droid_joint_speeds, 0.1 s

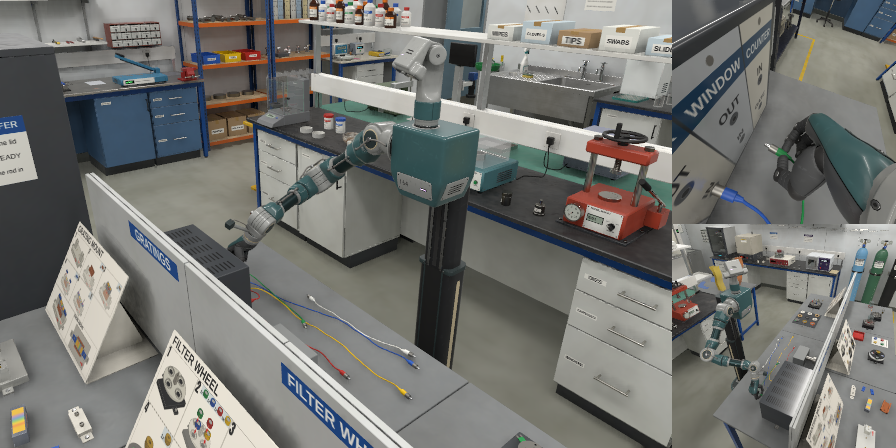R joints 5 54 -21 97 19 -77 126, 485 -436 43, 38 15 -91, -6 -98 -18, 0, tips 18 36 106, 19 56 108, 6 45 62, -10 43 56, -22 42 51. Torso joints 846. Base. Camera 1210 961 946, -59 -69 -42, -77 64 1

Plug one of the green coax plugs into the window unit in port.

[0.07, -0.04, -0.05, -0.07, -0.01, 0.01, -0.02, 1.00, 0.000, 0.000, 0.000, 0.000, 0.000, 0.000, 0.000, 0.000, 0.000, 0.000, 0.000, 0.000, 0.000, 0.000, 0.000, 0.001, 0.000, 0.000, 0.00]
